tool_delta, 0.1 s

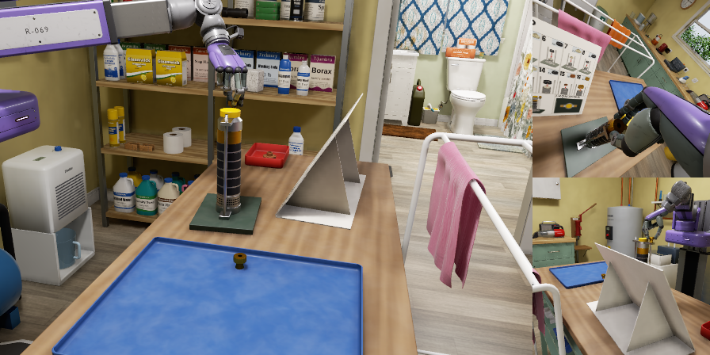R -69 218 1139, 1 100 1, 56 1 -83, 19, tips 16 30 121, 24 64 123, 6 64 123, -8 29 65, -17 31 57. Base. Camera 503, 2 34 94, 100 -5 0

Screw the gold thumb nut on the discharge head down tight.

R500500500499499553485t501513496i499492498m500493498r500500498l500500501
